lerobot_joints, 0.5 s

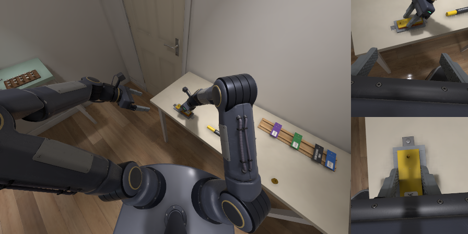R joints -34 58 -27 89 58 28 92, 569 42 35, 29 45 -84, 84 -55 0, 39. L joints 14 1 -8 116 37 53 78, 420 237 233, 43 -61 -67, -81 -58 1, 110. Torso joints 531. Base. Camera 43 12 683, 56 8 -83, 15 -99 0
{"right_j1.pos": -34.5, "right_j2.pos": 58.4, "right_j3.pos": -27.2, "right_j4.pos": 88.9, "right_j5.pos": 58.3, "right_j6.pos": 27.5, "right_j7.pos": 92.4, "right_grip.pos": 36, "left_j1.pos": 14.4, "left_j2.pos": 0.7, "left_j3.pos": -8.0, "left_j4.pos": 115.5, "left_j5.pos": 37.2, "left_j6.pos": 52.6, "left_j7.pos": 78.5, "left_grip.pos": 100, "t1.pos": 531.3, "forward.pos": 0.0, "left.pos": 0.0, "turn_left.pos": 0.0}

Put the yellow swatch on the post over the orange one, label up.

{"right_j1.pos": -32.3, "right_j2.pos": 58.3, "right_j3.pos": -24.6, "right_j4.pos": 89.6, "right_j5.pos": 60.1, "right_j6.pos": 25.5, "right_j7.pos": 89.0, "right_grip.pos": 49, "left_j1.pos": 14.4, "left_j2.pos": 0.7, "left_j3.pos": -8.0, "left_j4.pos": 115.5, "left_j5.pos": 37.2, "left_j6.pos": 52.6, "left_j7.pos": 78.5, "left_grip.pos": 100, "t1.pos": 531.3, "forward.pos": -0.1, "left.pos": 0.0, "turn_left.pos": 0.0}
